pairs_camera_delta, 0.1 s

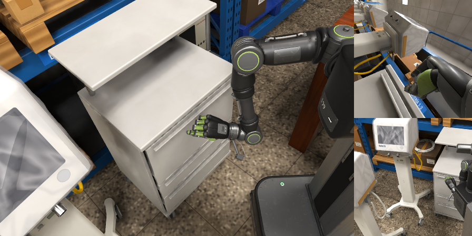R 56 54 1003, -85 6 53, -53 -24 -82, 16, tips 16 28 113, 18 70 113, 6 50 71, -12 46 63, -26 44 58. Camera 1638, -10 -62 -78

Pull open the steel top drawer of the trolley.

position x=-4 y=+11 z=+41 rotation rx=+8.6 ry=+0.1 rz=+2.0 grip=+1 thumb thumb_x=+0 thumb_y=-1 thumb_z=+0 index index_x=+0 index_y=+4 index_z=+0 middle middle_x=+0 middle_y=+0 middle_z=+0 ring ring_x=+0 ring_y=+0 ring_z=+0 little little_x=+0 little_y=+0 little_z=+0
